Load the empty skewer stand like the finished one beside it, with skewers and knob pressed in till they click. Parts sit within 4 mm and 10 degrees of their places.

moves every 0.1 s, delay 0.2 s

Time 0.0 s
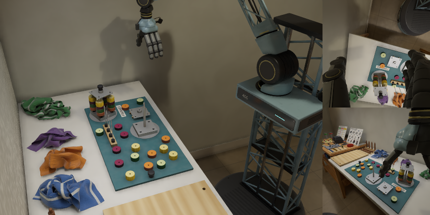C533 R483704703500600500557501418152t500408676i530590678m500590678r470590678e583586670

hold
Ri500503499r500503499
Ri500513494r500513494
Ri500520490r500520490
Ri500528483r500528483
Ri500522485r500522485
Ri500512491r500512491
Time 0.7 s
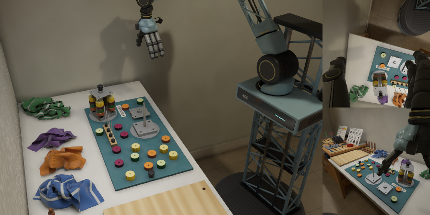C533 R483704703500600500557501418152t500408676i530610668m500590678r470610668e583586670

Ri500506495r500506495
Ri500503497r500503497
hold
R498500494t500504500i500502498m500497500r500502498
R495500484500498500500t500507500m500493500
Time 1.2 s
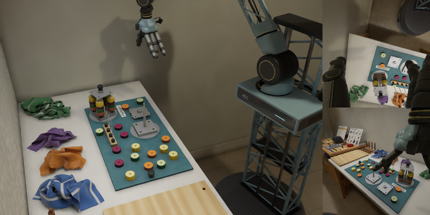C533 R483704703500600500557501418152t500407676i530622660m500590678r470622660e583586670

R490503470499497499500t500510500m500490500
R486507457499496499500t500510500m500490500
R484511449499495499500t500510499m500490499
R483511446499494499500t500508499m500490499
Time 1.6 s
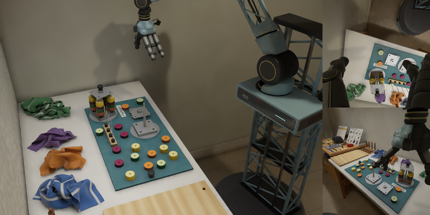C533 R479705692500600499560499420139t500417676i530622660m500579679r470622660e580586667

R483511446498494499500t500507499m500490499
R483511447498494499500t500506500m500489500
R483511447498495499500t500507500m500489500
R483511447499495499500t500508500m500489500
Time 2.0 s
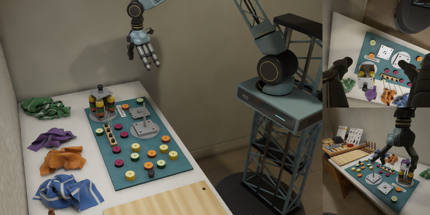C533 R472710669502600498567497426117t500426676i530622660m500567678r470622660e573587661

R483511447499494499500t500508500m500489500
R483511447499494499500t500509500m500488500
R483511447498495499500t500509500m500488500
R483511447498495499500t500509500m500488500
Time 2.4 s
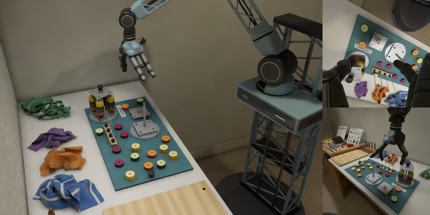C533 R465715647504600497572495431095t500435676i530622660m500553678r470622660e564590655

R483512447498495499500t500509500m500488500e476514488
R483511447499494499500t500509500m500488500e476515486
R484511446499494499500t500509500m500495500
R483511447499495499500t500510500m500495500
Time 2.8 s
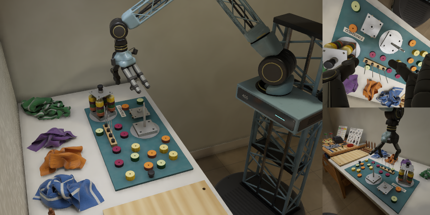C533 R458719624507600495577492437071t500444676i530622660m500539678r470622660e553596649

R483512447499495499500t500511500
R483512447499495499500t500511500
R483511448498495499500t500512500
R484510451499495499500t500504499i500502498m500492499r500502498
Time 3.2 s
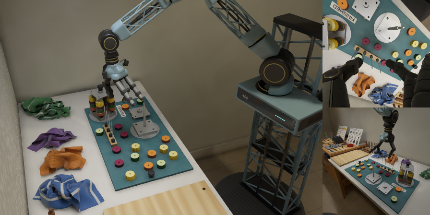C533 R451724602509599495582489443055t500456676i530622660m500534678r470622660e542603640

R488510462499496500500t500514497i500499500m500475493r500499500
R493511476499497500500t500502500i500503497m500501500r500503497
R497508491t500502501
R499504498t500498501i500508493r500508493
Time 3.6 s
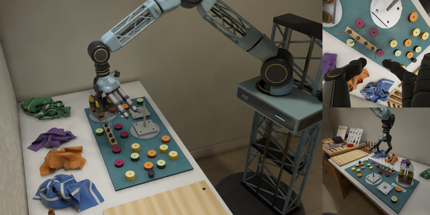C533 R446729585511599494585487448030t500466675i530618662m500520675r470619662e534610632

Ri500505496r500505496
Ri500505496r500505496
Ri500501499r500501499
R500504500t500504500m500497500
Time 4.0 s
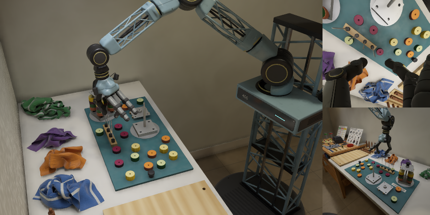C533 R446730585511599494585487449046t500465676i530625657m500533678r470625657e534611632

R501510500t500507500m500493500
R501523500t500510500m500490500
R501538500t500504500m500497500
R501547499t500510497i500499500m500487496r500499500
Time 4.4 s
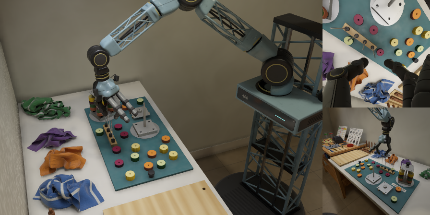C533 R446734585511599493585487449035t500470676i530623658m500528678r470623658e532613632

R501546499t500501500i500502498m500499500r500502498
R501536500t500504500m500497501
R501525500t500500501m500502502
R501514499t500512496i500501499m500481493r500501499
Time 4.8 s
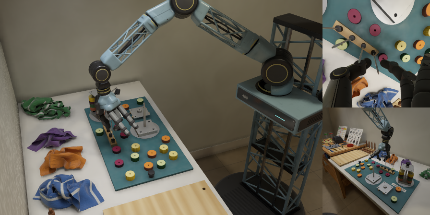C533 R447753585511599493585487449024t500475675i530621660m500522677r470621660e527622631

Rt500500501i500503497m500499500r500503497
R500500500t500503499i500502498m500495499r500502498
Rt500497502i500505496m500508504r500505496
hold
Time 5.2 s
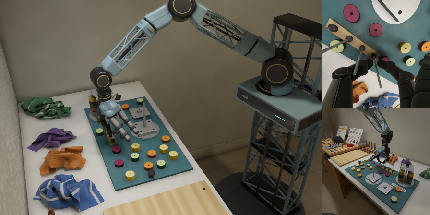C533 R447757584511599493585487449014t500479675i530621661m500516676r470621661e526624631

R500505501
R500513501i500501499m500501501r500501499
R499517501t500503500m500497500
R499516500t500502500i500498501m500496499r500498501
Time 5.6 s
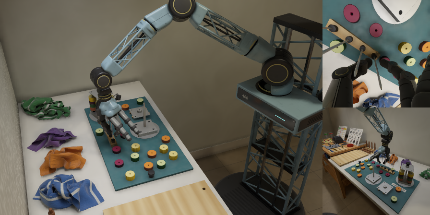C533 R447759585511599493585487449019t500478676i530625657m500520678r470625657e525625631

R500510500t500505499i500494505m500491497r500494505
Rt500502500i500501499m500499500r500501499
Rt500502499i500501499m500497499r500501499
Rt500500501i500503497m500502502r500503497
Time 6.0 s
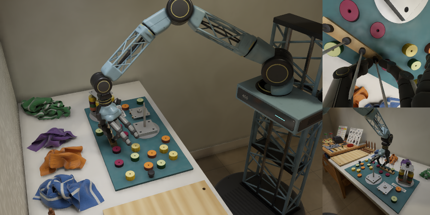C533 R446764585511599493585487449009t500481675i530622659m500514677r470622659e523628631

Rt500503501m500498501
Rt500503501m500497501
Rt500505500m500495500
Rt500505500m500495500
Rt500505500m500495500
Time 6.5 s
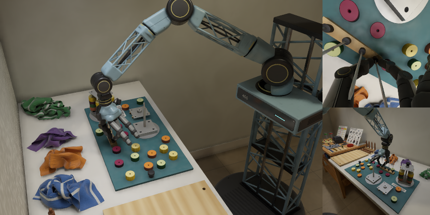C533 R447763585511599493585487449006t500483676i530624657m500513678r470624657e523628631

Rt500501500m500499500
Rt500503498i500498502m500495497r500498502
Rt500505497i500495504m500490495r500495504
Ri500493506r500493506
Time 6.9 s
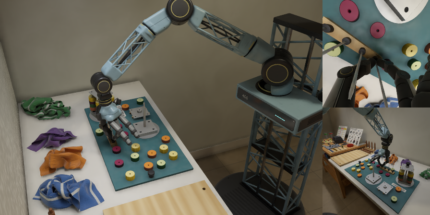C533 R446763585511599493585487449001t500486676i530624657m500511679r470624657e523628631

Rt500506498i500492506r500492506
R500498500i500492506r500492506
R500490500i500492506r500492506
R500479500i500492505r500492505e506489504
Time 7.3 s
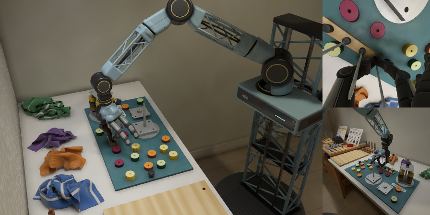C533 R447763585511599493585487449000t500487676i530617663m500509678r470617663e523627631

R500464500500498500500i500492505r500492505e511481504
R501453501500497500500i500492505r500492505e514476503
R502447501500496500500i500493504r500493504e517473503
R506448505500496500500i500493504r500493504e519473505
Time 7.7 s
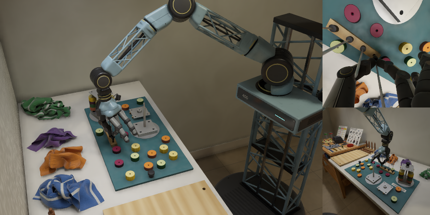C533 R446753585511599494586487450000t500487676i530607669m500509678r470607669e528620632

R514455514500496499500i500493504r500493504e523471510
R523463523500496499500i500494503r500494503e527470516
R531474530500496499500i500494503r500494503
R535483534500496500500
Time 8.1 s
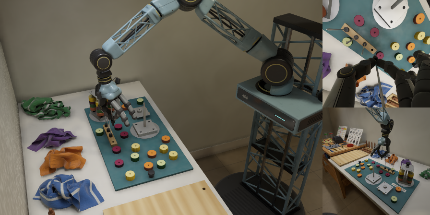C533 R451732589511599494588488455000t500487676i530599674m500509678r470599674e538607636

R537487536500496499500
R538487537500496499500
R538488537500496499500
R537489537500496499500
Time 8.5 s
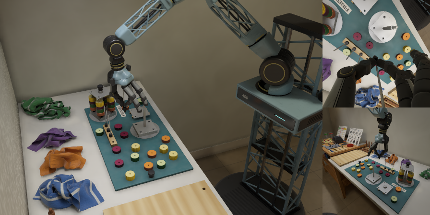C533 R465725603511599495591488461000t500487676i530595676m500509678r470595676e552596645

R537491536500496499500
R536498534500496499500
R529517528500496499500
R519536519500495499500
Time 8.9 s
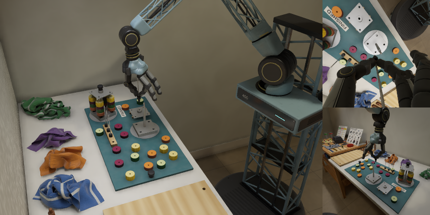C533 R481721619511599496593488466000t500487676i530594676m500509678r470594676e566587651

R508548509500495499500
R503551503500496500500
R501549499500497500500e474526509
R500545499500497500500e476525508
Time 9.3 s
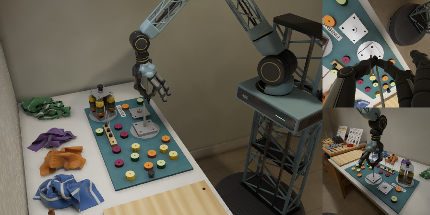C533 R488736626512599496595487472000t500487676i530594676m500509678r470594676e561593656

R500534500e482519504
R500521500501498501500e489511501
R501509500e495505500
Re499501500
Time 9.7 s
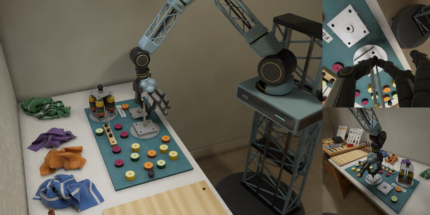C533 R488753626513599497596487476000t500487676i530594676m500509678r470594676e553601659

R500500500
hold
hold
R500500500
R500503500
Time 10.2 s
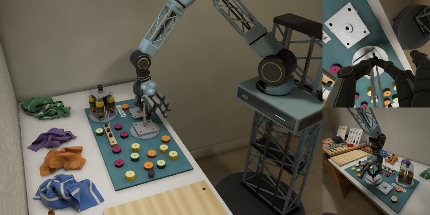C533 R488754626512599497596488477000t500487676i530594676m500509678r470594676e553602659

R500506500
R499508500500500501500
R499508500
R500507500
R500507500
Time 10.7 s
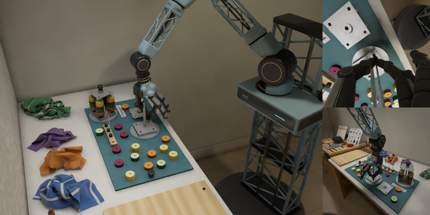C533 R487757626511599498597489477000t500487676i530594676m500509678r470594676e551603659

R500509500
R500511500
hold
hold
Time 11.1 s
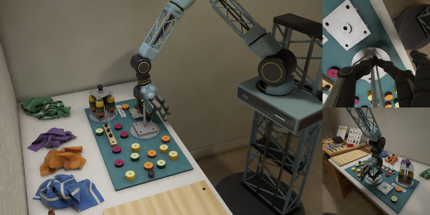C533 R487761626511599497597489477000t500487676i530594676m500509678r470594676e549606659

R501500500
hold
hold
R500503500
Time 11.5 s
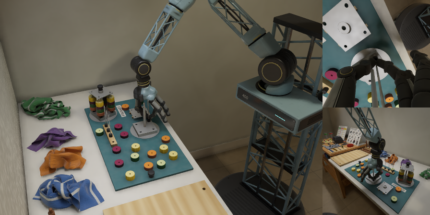C533 R487762626511599497597489477000t500487676i530594676m500509678r470594676e549606659

R500507500
R500511500
R500513500
R501516500
